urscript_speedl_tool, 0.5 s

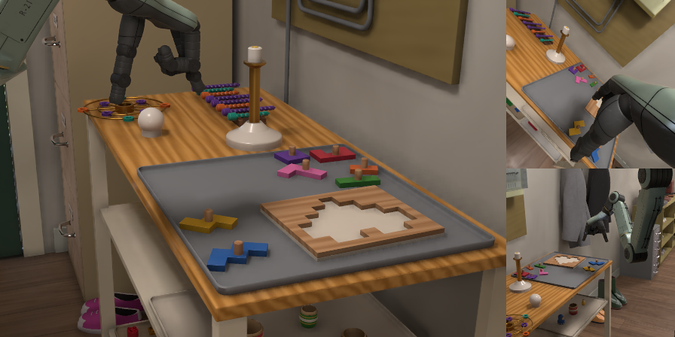R -133 258 1053, 0 100 0, 82 0 57, 81, tips 20 -13 147, 20 121 150, 8 53 95, -13 48 82. Camera 478, 0 34 94, 100 -1 0

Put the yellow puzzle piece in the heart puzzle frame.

speedl(in_tool([-0.004, 0.005, 0.002, 0.00, 0.00, 0.09]), a=5)
rq_move(107)
set_thumb([0.000, 0.021, 0.002])
set_index([0.000, -0.028, 0.004])
set_middle([-0.001, -0.003, -0.009])
set_ring([0.000, 0.000, 0.000])
